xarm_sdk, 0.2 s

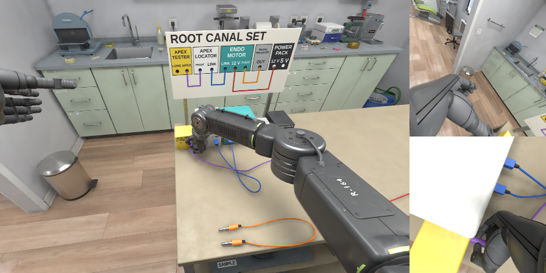R 677 -19 33, 37 69 -62, -8 -64 -76, 0, tips 11 30 89, 16 47 91, 6 38 53, -8 36 47, -19 35 43. L 442 208 411, 76 -45 -47, -33 -89 32, 81, tips 13 10 103, 18 -89 104, 3 -89 105, -11 -90 102, -24 -88 86. Base. Head -7 41. Camera 133 -10 555, 75 -10 -66, -13 -99 0
right.set_servo_cartesian([677.4, -18.8, 33.3, -129.3, -10.5, -19.8])
right.set_gripper_position(0)
right.move_thumb(11.5, 29.5, 89.3)
right.move_index(15.6, 46.5, 91.3)
right.move_middle(5.6, 37.5, 52.5)
right.move_ring(-8.4, 36.2, 47.1)
right.move_little(-18.7, 34.9, 42.5)
left.set_servo_cartesian([441.8, 208.1, 411.3, 145.5, -55.3, 9.2])
left.set_gripper_position(850)
left.move_thumb(12.6, 10.3, 103.3)
left.move_index(17.8, -89.0, 104.3)
left.move_middle(3.3, -89.5, 105.3)
left.move_ring(-10.6, -90.1, 102.1)
left.move_little(-23.6, -87.9, 85.7)
base.move(0.0, 0.0, 0.0)
head.move(-7.4, 41.2)

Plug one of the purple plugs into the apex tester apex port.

right.set_servo_cartesian([675.2, -19.4, 33.0, -129.3, -10.6, -19.6])
right.move_thumb(19.1, 52.6, 73.7)
right.move_index(21.6, 24.3, 73.1)
right.move_ring(-8.9, 35.6, 46.7)
right.move_little(-17.7, 34.5, 42.8)
left.set_servo_cartesian([443.8, 208.1, 410.6, 145.7, -55.2, 9.1])
base.move(0.1, 0.1, 0.0)
